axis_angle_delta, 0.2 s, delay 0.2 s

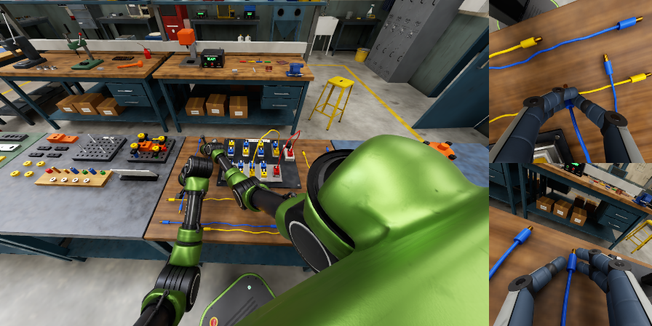R 865 -372 17, 71 -56 -43, -42 -83 38, 14, tips 0 -15 145, 12 16 147, -12 16 147. L 519 -104 83, -6 4 -100, 88 47 -3, 0, tips 0 9 145, 12 2 143, -12 -13 146. Base. Head -38 48. Camera 96 -49 732, 52 -41 -75, -61 -79 0

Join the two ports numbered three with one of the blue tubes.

right position: -0.1 -0.1 -0.5; rotation: 0.06 1.00 0.01 0.6; gripper: 0.8; thumb: 0.0 0.2 0.1; index: 0.0 -0.4 0.0; middle: 0.0 -0.4 0.0
left position: 0.0 0.0 0.0; thumb: 0.0 -1.1 -0.5; index: 0.0 0.2 -0.1; middle: 0.0 1.7 -0.7
base: 0.0 0.0 0.0
head: 0.1 0.0
